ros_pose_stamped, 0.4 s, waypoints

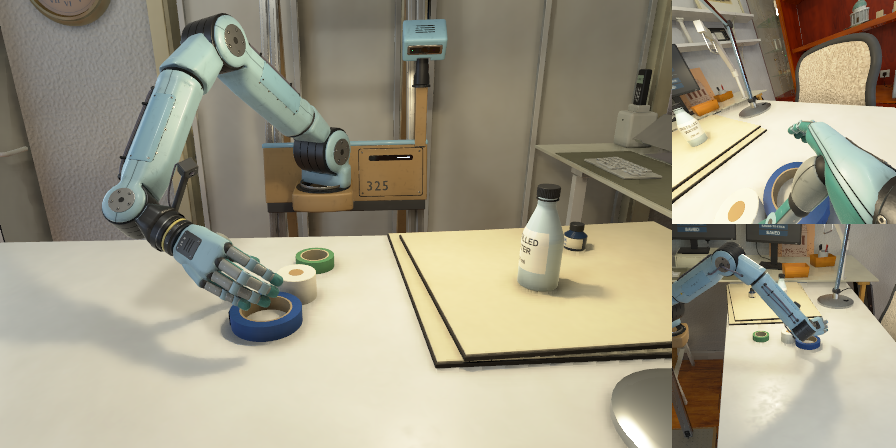R 832 -121 82, -21 79 -58, 91 38 18, 96, tips 15 -24 116, 21 117 117, 4 118 118, -12 119 115, -28 115 94. Camera 1497 8 401, -94 -3 -34, -2 100 -3
pose: {position: {x: 0.8318, y: -0.1210, z: 0.0819}, orientation: {x: -0.460, y: -0.759, z: -0.317, w: 0.333}}
gripper: {position: 0.0960}
thumb: {thumb_x: 0.0148, thumb_y: -0.0241, thumb_z: 0.1161}
index: {index_x: 0.0208, index_y: 0.1175, index_z: 0.1170}
middle: {middle_x: 0.0043, middle_y: 0.1184, middle_z: 0.1177}
ring: {ring_x: -0.0124, ring_y: 0.1187, ring_z: 0.1146}
little: {little_x: -0.0283, little_y: 0.1150, little_z: 0.0943}

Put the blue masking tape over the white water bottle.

pose: {position: {x: 0.8337, y: -0.1222, z: 0.0237}, orientation: {x: -0.457, y: -0.761, z: -0.316, w: 0.334}}
thumb: {thumb_x: 0.0154, thumb_y: -0.0247, thumb_z: 0.1157}
index: {index_x: 0.0207, index_y: 0.1182, index_z: 0.1174}
middle: {middle_x: 0.0044, middle_y: 0.1184, middle_z: 0.1176}
ring: {ring_x: -0.0124, ring_y: 0.1189, ring_z: 0.1145}
little: {little_x: -0.0286, little_y: 0.1158, little_z: 0.0939}
